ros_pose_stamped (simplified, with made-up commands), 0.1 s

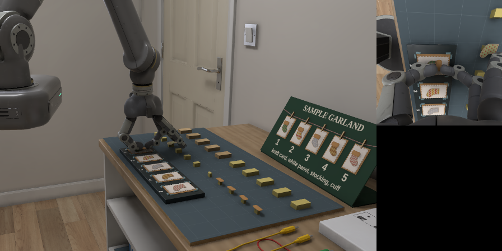R 387 209 30, 2 11 -99, 97 25 5, 5, tips 0 -16 158, 30 113 166, 0 12 161, -30 114 165. Base. Camera 334 -977 427, 15 95 -26, 99 -15 2
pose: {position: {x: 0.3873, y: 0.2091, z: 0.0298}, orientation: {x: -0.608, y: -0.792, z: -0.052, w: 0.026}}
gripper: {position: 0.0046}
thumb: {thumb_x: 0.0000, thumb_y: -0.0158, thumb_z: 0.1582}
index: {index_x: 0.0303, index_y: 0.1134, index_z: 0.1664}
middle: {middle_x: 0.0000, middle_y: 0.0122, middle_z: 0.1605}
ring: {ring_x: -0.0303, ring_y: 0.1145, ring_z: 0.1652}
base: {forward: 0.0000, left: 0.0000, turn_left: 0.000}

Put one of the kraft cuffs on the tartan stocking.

pose: {position: {x: 0.3870, y: 0.2092, z: 0.0296}, orientation: {x: -0.608, y: -0.792, z: -0.052, w: 0.026}}
gripper: {position: 0.0000}
thumb: {thumb_x: 0.0000, thumb_y: -0.0139, thumb_z: 0.1572}
index: {index_x: 0.0303, index_y: 0.1181, index_z: 0.1624}
middle: {middle_x: 0.0000, middle_y: 0.0082, middle_z: 0.1586}
ring: {ring_x: -0.0303, ring_y: 0.1140, ring_z: 0.1656}
